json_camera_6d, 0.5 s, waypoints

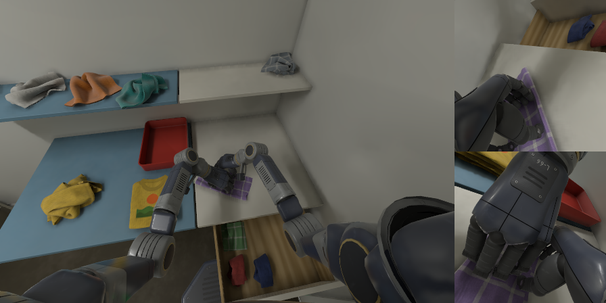R -6 109 815, 0 61 79, -95 -25 19, 44, tips 15 17 124, 21 76 125, 4 76 125, -13 76 122, -27 79 109. L -30 164 774, 7 48 87, -95 -23 20, 43, tips 15 -18 124, 21 -76 125, 4 -76 126, -13 -77 121, -28 -79 109. Base. Head -10 52. Camera 1491, 0 -61 -79
{"right": {"position": [-0.006, 0.109, 0.815], "rotation": [-0.316, 0.747, -0.584, -0.949, -0.252, 0.191], "gripper": 0.044, "thumb": [0.015, 0.017, 0.124], "index": [0.021, 0.076, 0.125], "middle": [0.004, 0.076, 0.125], "ring": [-0.013, 0.076, 0.122], "little": [-0.027, 0.079, 0.109]}, "left": {"position": [-0.030, 0.164, 0.774], "rotation": [-0.303, 0.846, -0.439, -0.950, -0.234, 0.205], "gripper": 0.043, "thumb": [0.015, -0.018, 0.124], "index": [0.021, -0.076, 0.125], "middle": [0.004, -0.076, 0.126], "ring": [-0.013, -0.077, 0.121], "little": [-0.028, -0.079, 0.109]}, "base": [0.000, 0.000, 0.000], "head": [-0.174, 0.906]}

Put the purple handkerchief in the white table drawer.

{"right": {"position": [-0.007, 0.110, 0.817], "rotation": [-0.318, 0.747, -0.584, -0.948, -0.254, 0.191], "gripper": 0.044, "thumb": [0.015, 0.017, 0.124], "index": [0.021, 0.076, 0.125], "middle": [0.004, 0.076, 0.125], "ring": [-0.013, 0.076, 0.121], "little": [-0.027, 0.079, 0.109]}, "left": {"position": [-0.029, 0.166, 0.774], "rotation": [-0.303, 0.846, -0.438, -0.950, -0.234, 0.204], "gripper": 0.044, "thumb": [0.015, -0.017, 0.124], "index": [0.021, -0.076, 0.125], "middle": [0.004, -0.076, 0.126], "ring": [-0.013, -0.077, 0.121], "little": [-0.028, -0.078, 0.109]}, "base": [0.000, 0.000, 0.000], "head": [-0.174, 0.906]}
